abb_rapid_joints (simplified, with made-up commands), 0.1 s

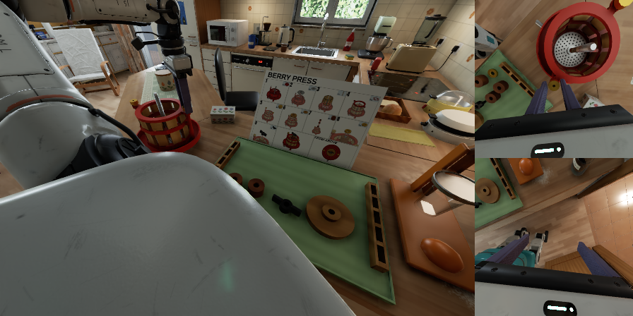R joints -12 130 47 106 137 -102 43, 330 -280 347, 0 0 -100, 0 -100 0, 128. L joints 29 126 -42 91 -59 83 158, 251 628 196, 0 0 -100, 0 100 0, 35. Torso joints 398. Base. Head 58 44. Camera 114 69 471, 38 61 -69, 85 -53 0
T_ROB_R: MoveAbsJ [-12.0,130.4,47.0,105.9,137.4,-102.2,42.9], v10, fine, tool0;
T_ROB_R: g_MoveTo 128.0;
T_ROB_L: MoveAbsJ [29.2,126.0,-41.6,91.2,-59.2,83.3,157.9], v10, fine, tool0;
T_ROB_L: g_MoveTo 34.5;
Set_torso [398.2];
Set_base [0.0,0.0,0.0];
Set_head [57.8,44.0];

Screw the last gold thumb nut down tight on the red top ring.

T_ROB_L: MoveAbsJ [29.7,126.0,-42.0,91.2,-58.9,83.1,157.7], v20, fine, tool0;
T_ROB_L: g_MoveTo 15.5;
Set_head [57.7,44.0];
